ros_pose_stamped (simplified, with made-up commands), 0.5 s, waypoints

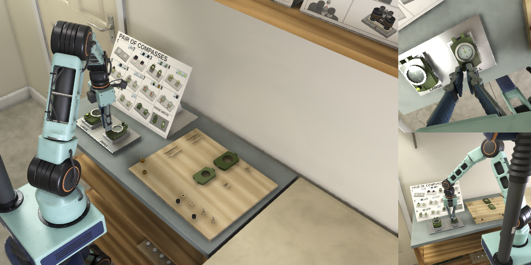R 373 289 82, 0 -1 -100, -14 -99 1, 10. Base. Camera -271 -859 1147, 53 54 -65, 72 -69 2
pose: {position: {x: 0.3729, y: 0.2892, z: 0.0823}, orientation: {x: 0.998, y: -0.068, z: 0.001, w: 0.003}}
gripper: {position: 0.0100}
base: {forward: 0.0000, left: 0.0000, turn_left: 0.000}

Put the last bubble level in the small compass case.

pose: {position: {x: 0.3732, y: 0.2884, z: 0.0711}, orientation: {x: 0.998, y: -0.068, z: 0.001, w: 0.003}}
gripper: {position: 0.0067}
base: {forward: -0.0001, left: -0.0001, turn_left: 0.000}
